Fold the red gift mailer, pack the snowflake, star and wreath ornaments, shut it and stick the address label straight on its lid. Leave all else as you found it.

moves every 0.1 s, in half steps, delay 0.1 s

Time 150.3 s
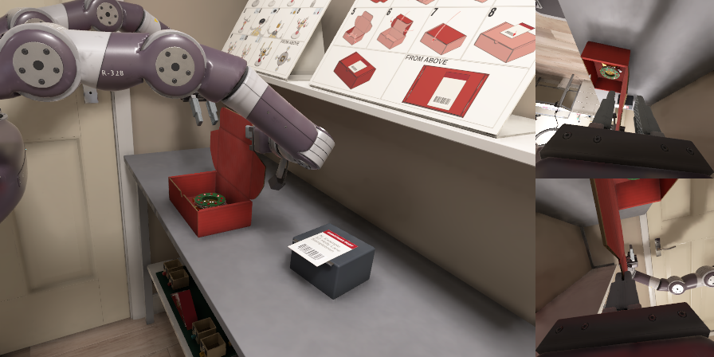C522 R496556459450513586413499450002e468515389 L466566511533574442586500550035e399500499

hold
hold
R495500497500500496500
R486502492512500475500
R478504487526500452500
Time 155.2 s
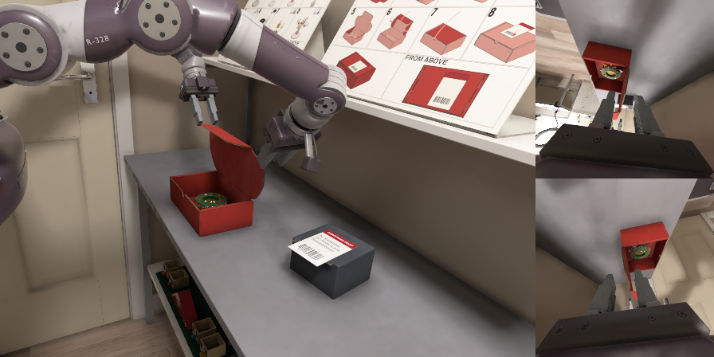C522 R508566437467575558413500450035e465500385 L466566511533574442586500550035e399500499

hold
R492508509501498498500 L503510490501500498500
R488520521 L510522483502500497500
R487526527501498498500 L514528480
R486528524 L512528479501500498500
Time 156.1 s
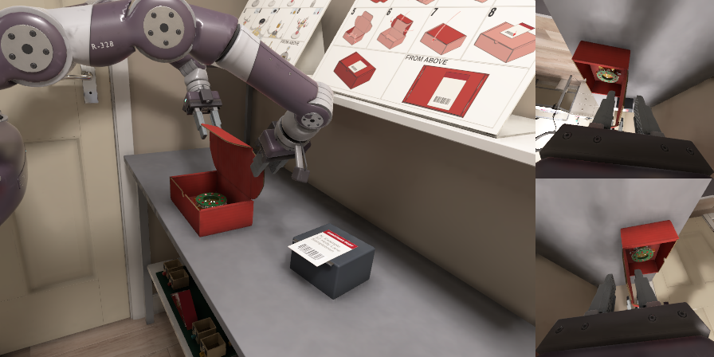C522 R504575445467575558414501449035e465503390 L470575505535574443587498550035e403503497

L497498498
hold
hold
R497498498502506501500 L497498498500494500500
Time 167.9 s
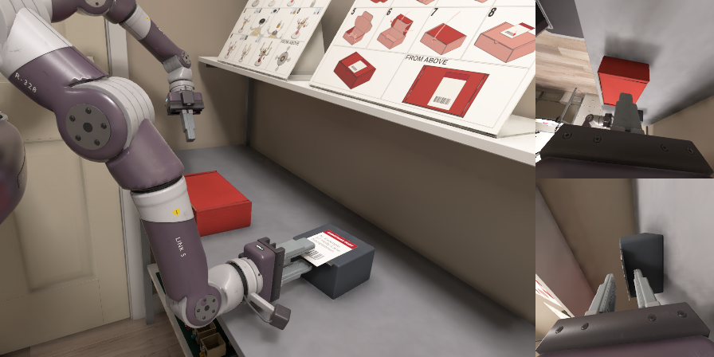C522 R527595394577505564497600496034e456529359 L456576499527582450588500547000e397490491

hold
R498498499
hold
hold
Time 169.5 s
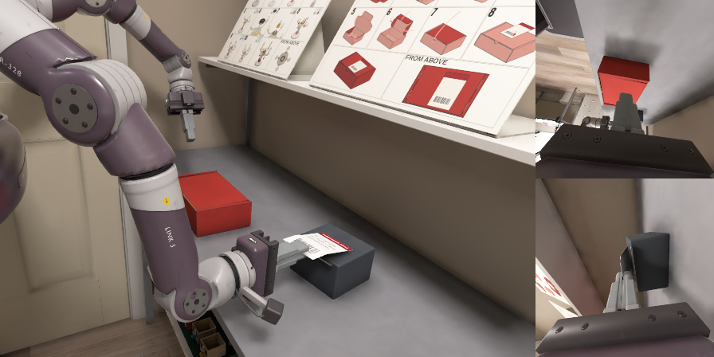C522 R524589391577505563496600496000e453523357 L456576499527582450588500547000e397490491

R469462486
R454474526501502498500
R441488569500504500500
R431496594500506500500 L497498501
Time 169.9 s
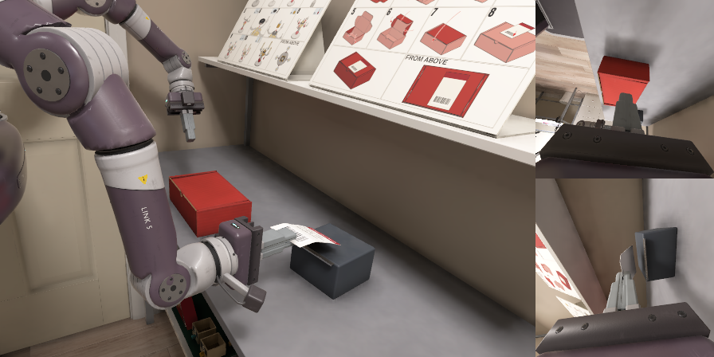C522 R516582390578505563496600496000e449515356 L456576499527582450588500547000e397490491

R430496596500506500500
R429496593500506500500
R429498593500504500500e479492592 Le500504500
R428498595500504500500e471496597
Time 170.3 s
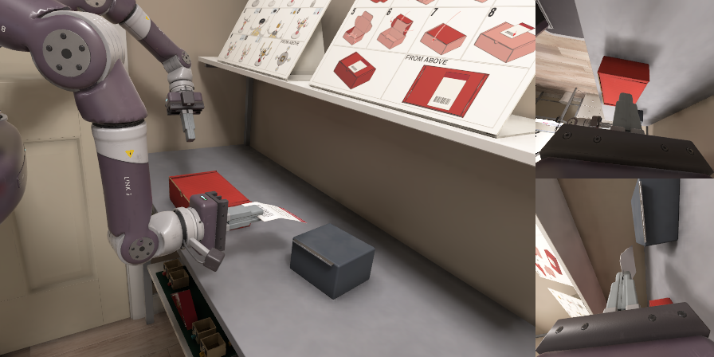C522 R500582412581506558495600496000e443511378 L456576499527582450588500547000e397490491

R431498594500506500500e457496600 Le502502501
R429498593500506500500
R429498593500506500500
R429498593502506501500
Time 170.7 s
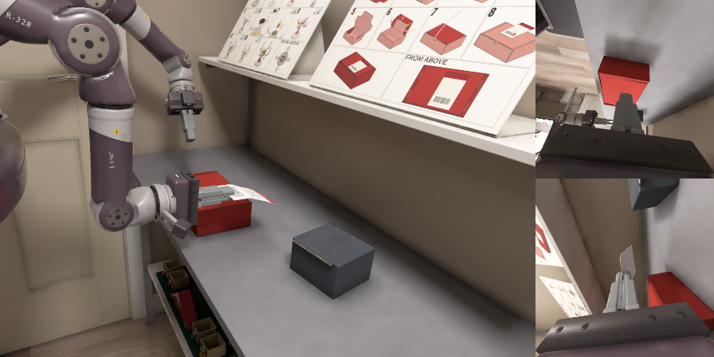C522 R487582429583507555495600496000e435510394 L456576499526582450588501547000e397490491

R430498591501504503500
R431498589499504502500
R434502584499506502500
R450516561
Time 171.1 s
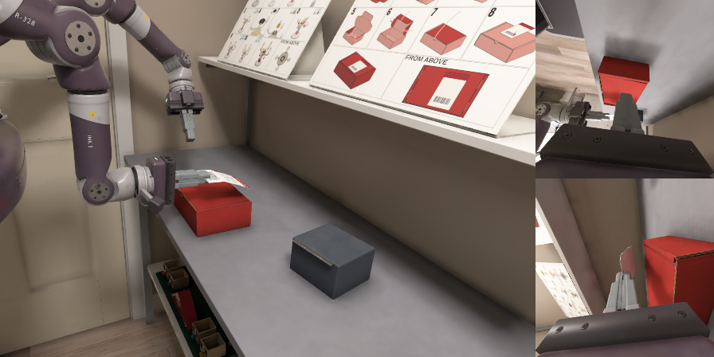C522 R472582449585508551494600496000e418510411 L456576499527582450588500547000e397490491

R468526539500502500500
R485518517
hold
hold
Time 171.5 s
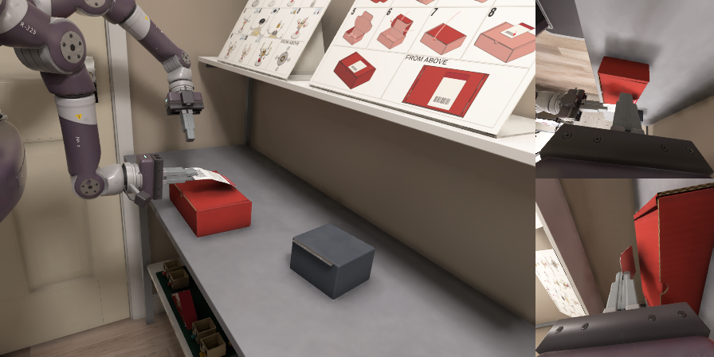C522 R465586459587508549493600496000e410514418 L456576500527582450588500547000e397490491

hold
hold
R501500498
hold
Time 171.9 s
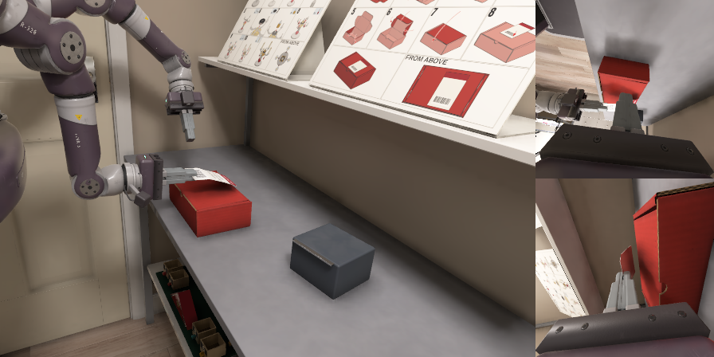C522 R464586459587508549493600496000e410514418 L456576499527582450588500547000e397490491

R501498498
hold
hold
hold
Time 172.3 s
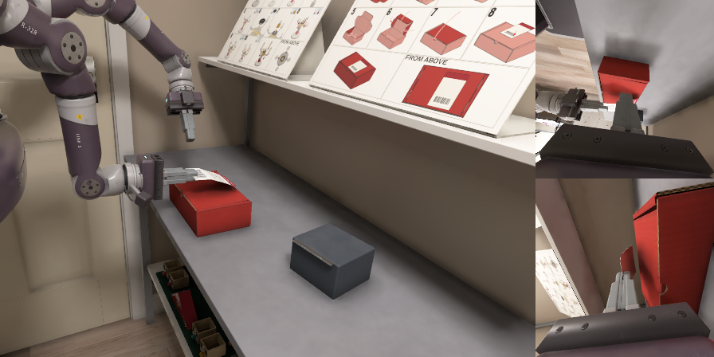C522 R465586459587508549493600496000e411514418 L456576499527582450588500547000e397490491

R499512497 L528508463
R498528496 L557518427
R499534495 L569524411501498498500
R497530494 L569524411
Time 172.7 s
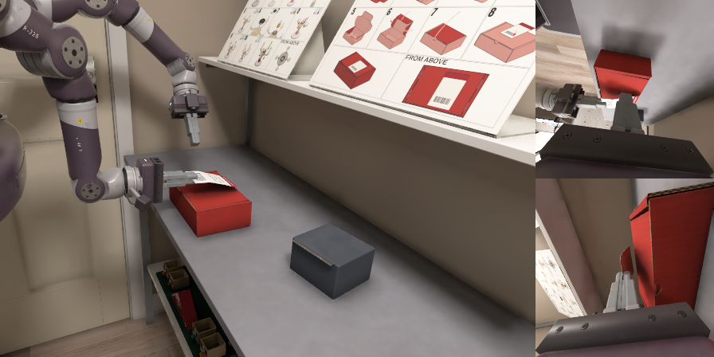C522 R465589459587508549493600496000e411517419 L462578492527582450588501547000e401492488

R496518495 L568524412
R497506498 L566526416
L554534427498498499500
L540542447
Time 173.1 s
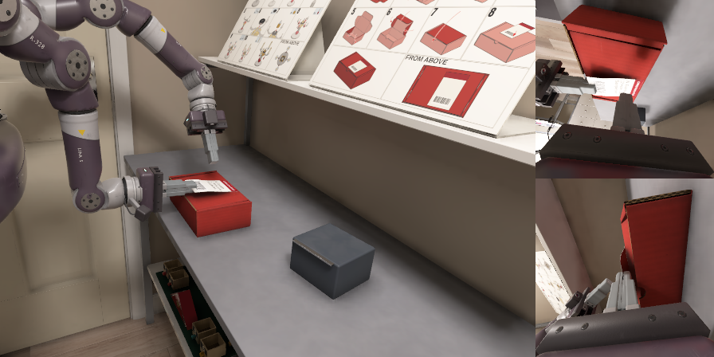C522 R464593458587508549493600496000e411522420 L478585472527582450588500548000e412499477

L522542471
L507536488501498498500
L499528497
L498520499
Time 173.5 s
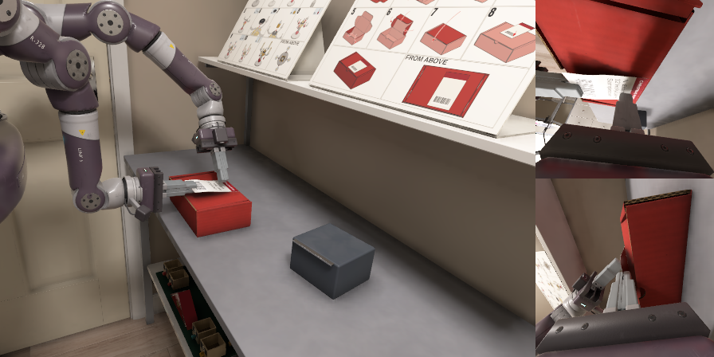C522 R464593459587508549493600496000e411521420 L482594467528582450587500549000e415505475

hold
hold
R498492499500500500512
R498488499 L499504497
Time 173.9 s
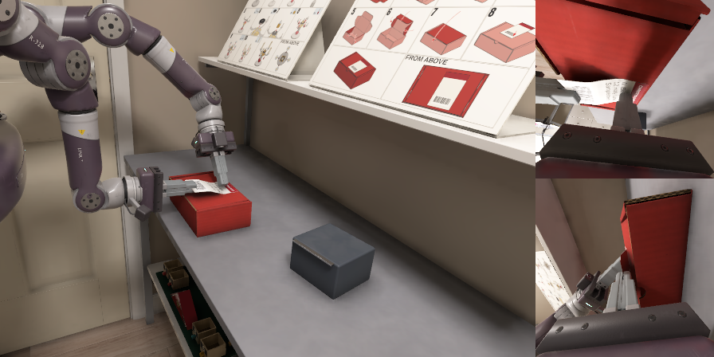C522 R464593459587508549493600496000e411521420 L482594467528582450587500549000e415506475

R498490499
R497494498 L499502497
R484496491
R471496483
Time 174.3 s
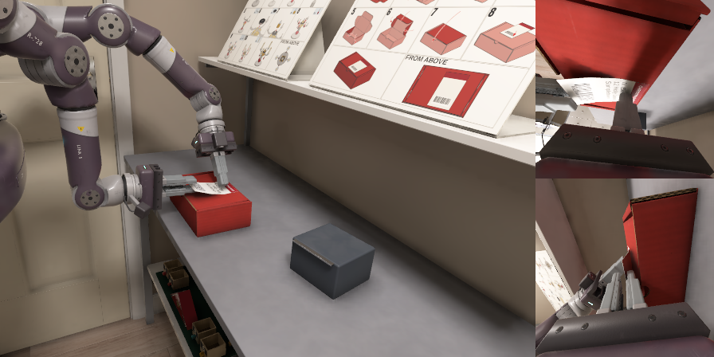C522 R464592458587508549493600496012e410520420 L483595467528582450587500549000e415506475

R466494480
R473488479501498503500
R497478466505482519500 L497492498
R518468446512464539540 L490482494
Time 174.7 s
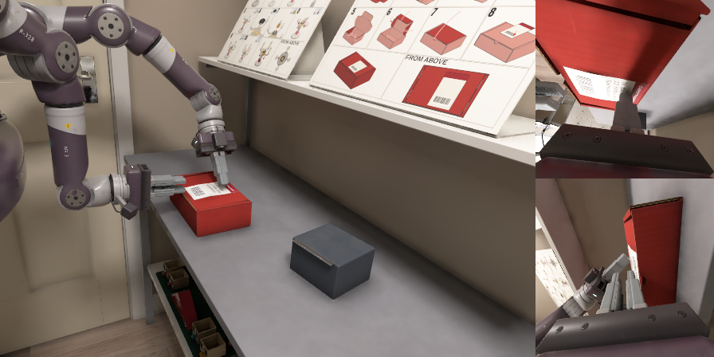C522 R458591455586509550492600496012e406518419 L483595467528582450587500549000e415506475

R529462427515460550540 L468486479
R529460415516464551533 L448498467
R538460408516478544500 L457510475
R548464403513496538500 L480516491
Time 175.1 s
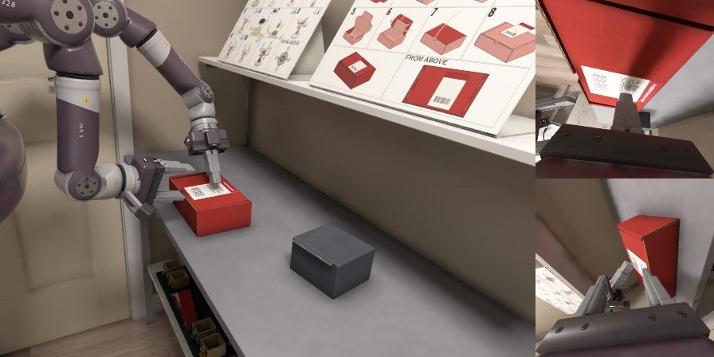C522 R464583438562530573457590499060e428495391 L475593463529582450587500549000e411499473

R556468401510508534500 L494514499
R559472400511516529500 L497502501
R561472401511518529500 L497490498
R557472406509518528500 L490482494
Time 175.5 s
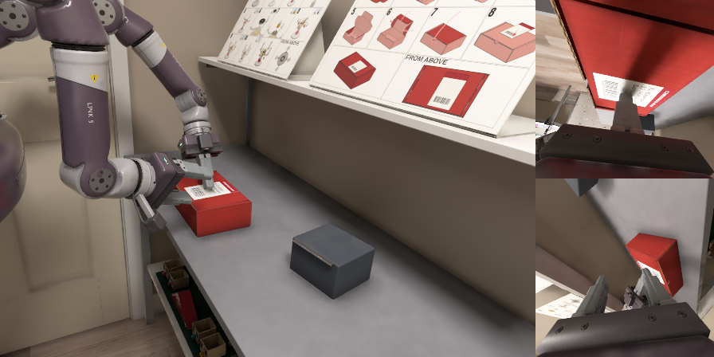C522 R474577420558537573439579508060e433488376 L474595462529582450587500549000e412499473

R535482440504512516500 L466486482
R512492475501506505500 L446498473
L457510479
L480516491
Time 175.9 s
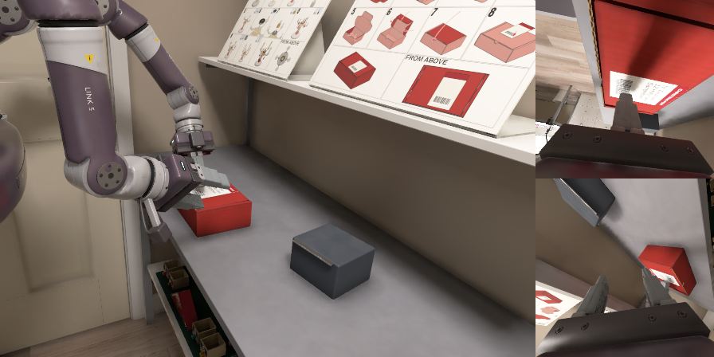C522 R482574408559542569430570517060e433482367 L467594458529582450587500549000e408494471

L495514497
L497498501500500500540
L491458511500498500540
L481420528499496502540
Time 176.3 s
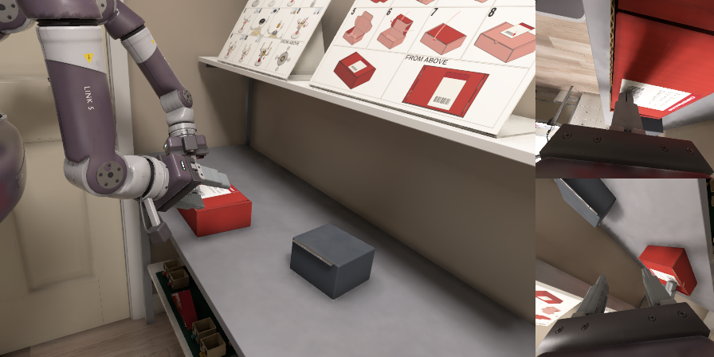C522 R482574408559542569430570517060e433482367 L466594458528582450587500549031e407492471

L459424557498490503520
L441450581495486504500
L434468593494484506500
L432474597496482507500
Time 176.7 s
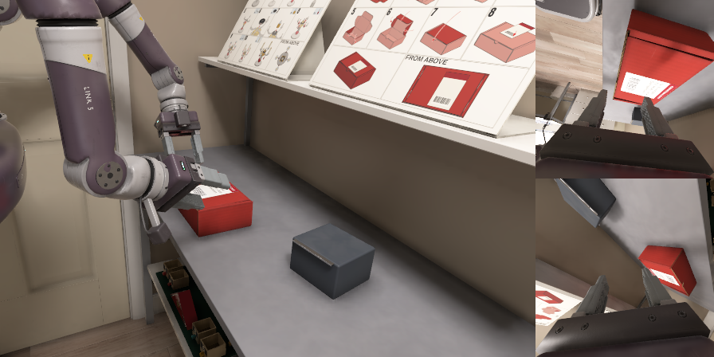C522 R482573408559542569430570517060e433482367 L456581471531581451583502556060e396482478

L432476597496482507500
L430476596496484507500
L429476597496484507500
L436478590496484507500
